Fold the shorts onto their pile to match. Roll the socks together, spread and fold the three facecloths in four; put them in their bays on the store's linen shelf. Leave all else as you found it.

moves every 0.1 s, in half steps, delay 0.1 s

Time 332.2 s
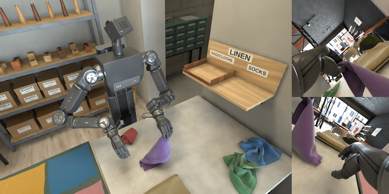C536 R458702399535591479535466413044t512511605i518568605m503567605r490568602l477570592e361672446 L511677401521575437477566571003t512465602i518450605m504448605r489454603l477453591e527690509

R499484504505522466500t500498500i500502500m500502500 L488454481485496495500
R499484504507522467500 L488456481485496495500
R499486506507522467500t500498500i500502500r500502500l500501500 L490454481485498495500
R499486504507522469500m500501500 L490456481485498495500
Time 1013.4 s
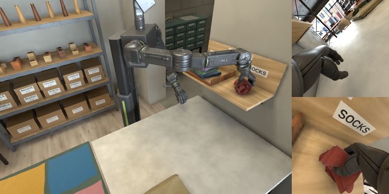C536 R626642454480598499598521504023t513521604i517556605m504557605r489552602l477553592e538593448 L551704506512596475460528587029t513482605i518440606m503440605r489438602l477438592e538662613

Rt499496500i500505500m500505500r501509500l500509500
Rt499496500i500504500r500507500l500507500
Rr500503500
Rt500495500i500504500m500504500r500505500l500505500
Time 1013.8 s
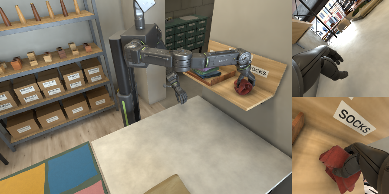C536 R626642454480598499598521504032t513517604i517562605m504562605r489561602l477563592e538593448 L551704506512596475460528587029t513482605i518440606m503440605r489438602l477438592e538662613

Rt500495500
R496500501t500494500i500504500m500504500r500505500l500505500
Ri500505500m500505500r500505500l500505500
Rt500497500m500505500r500505500l500505500
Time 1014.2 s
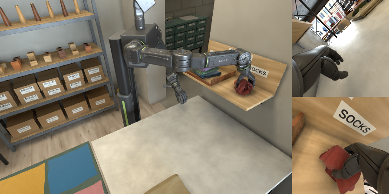C536 R626642454480598499598520504042t512511604i518566605m504566605r489567602l477569592e538593447 L551704506512596475460528587029t513482605i518440606m503440605r489438602l477438592e538662613

Rt500495500i500506500m500506500r500506500
R495498503502500500500t500496500l500503500
Rt500493500i500509500m500506500r500506500l500506499
R496500501t500495500i500509500m500505500
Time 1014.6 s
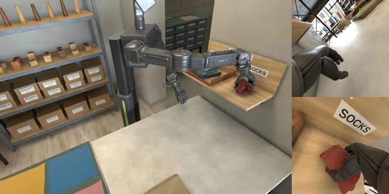C536 R626642454480598499598520504052t512507605i518571605m504572605r489573602l476573592e537593447 L551704506512596475460528587029t513482605i518440606m503440605r489438602l477438592e538662613

hold
Ri500506499
R498502502
R498502502t500495500i500509499m500505500r500505500l500506498
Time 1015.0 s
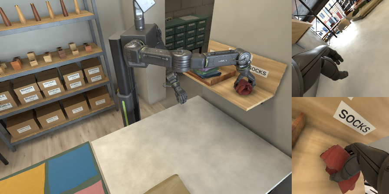C536 R626642454480598500598520504063t512502605i518578605m504577605r489577602l477577591e537593447 L551704506512596475460528587029t513482605i518440606m503440605r489438602l477438592e538662613

Ri500509499m500506500
R496502501t500495500i500509499m500507500r500505500l500505498
Rt500495500i500509498m500510500r500506500l500505498
R496502501498500500500t500495500i500503500m499512500
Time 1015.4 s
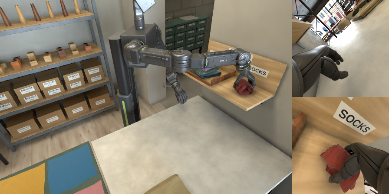C536 R625642454480598500598520504073t512497605i518587604m504579605r489581602l477582589e537593447 L551704506512596475460528587029t513482605i518440606m503440605r489438602l477438592e538662613

Rt500493499i500501500m499517499r500508499l500505497
Rm499516499r500505499
R498504502500500500500t500492496i500504497m500519494r500508497l499509494
R498506502t500497498i500501499m500512496r500503499l499504497
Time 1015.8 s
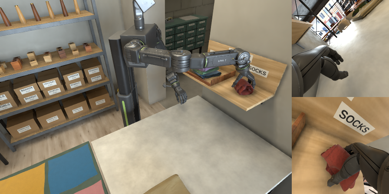C536 R625641454481598499598519504080t512489603i518591604m503591605r489590602l477586587e537592446 L551704506512596475460528587029t513482605i518440606m503440605r489438602l477438592e538662613

R496504501t500493496i500506496m500513493r500507496l499508495
Rt500496498i500505497m500506497r500504498l500503498
R494500501500500500500t500492496i500507495m500509493r500508495l500507494
Rt499494497i500511492m500499498
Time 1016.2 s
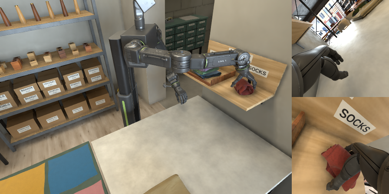C536 R625642454481598499598519504080t512483600i517592603m503605599r489597599l477592583e536593445 L551704506512596475459528587029t513482605i518440606m503440605r489438602l477438592e538662613

Rt499496497i500511491m500496500
Ri500505496m500494502
Rt501499499i501500500
Ri500498502
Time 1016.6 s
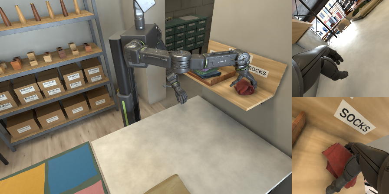C536 R625642454481598499598519504080t511478597i518603595m503603597r489602595l477594581e536593445 L551704506512596475460528587029t513482605i518440606m503440605r489438602l477438592e538662613

Rl499503497
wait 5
R505494503501500496500t500497498i500502498m500502498r500503498l499503497
R511486505501500494500i500503498m500503498r500503497
R511476505500500492500t500496497i500504497m500504497r500504497l498507494
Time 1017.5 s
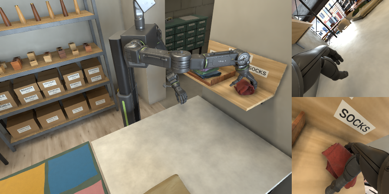C536 R625642454482598499598518504080t513476595i518602596m503603597r489604594l477595580e536593445 L551704506512596475460528587029t513482605i518440606m503440605r489438602l477438592e538662613

R507466504500500490500i500503498m500503498e500480500
R502456502500500490500l499505495e490480492
R498450500500500490500t500499499l499503496e488478489
R494450501500500492500e488480489
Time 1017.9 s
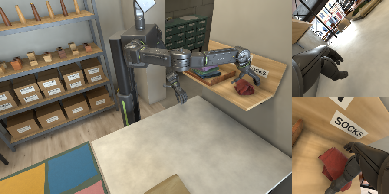C536 R627636454487599500599513504080t513473593i518606593m503606594r489607592l475601575e535590444 L551704506512596475460528587029t513482605i518440606m503440605r489438602l477438592e538662613

R490452500500500492500e487478487
R484454500499502494500
R476454499501502494500
R467456499501502494500
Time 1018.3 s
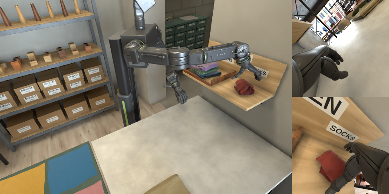C536 R626629454491600499600509504080t513472592i518606593m503606594r489607592l475601575e533587442 L551704506512596475459528587029t513482605i518440606m503440605r489438602l477438592e538662613

R462460498501502494500
R460468497
R460476497499502496500
R459484499
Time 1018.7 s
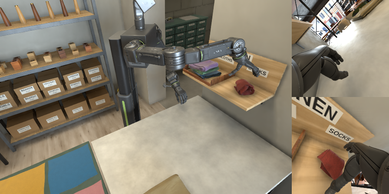C536 R620623453494600500600506503080t513472592i518606593m503606594r489607592l475601575e526584436 L551704506512596475460528587029t513482605i518440606m503440605r489438602l477438592e538662613

R461486500501500496500
R459490499
R457490499500500498500
R455492498500502498500
